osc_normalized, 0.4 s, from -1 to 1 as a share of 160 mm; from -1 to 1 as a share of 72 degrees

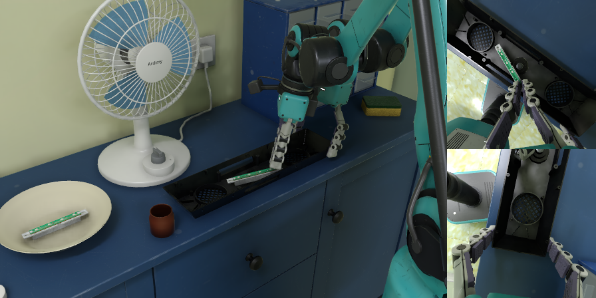R 406 -290 24, 8 23 -97, 95 -32 0, 100. L 425 -139 53, 13 13 -98, 48 -87 -5, 5. Camera 37 644 599, 48 -71 -52, -83 -56 0

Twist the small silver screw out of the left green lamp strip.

[0.000, 0.000, 0.000, 0.000, 0.000, 0.000, -0.65, -0.004, -0.002, -0.009, -0.002, -0.002, -0.042, 0.65]
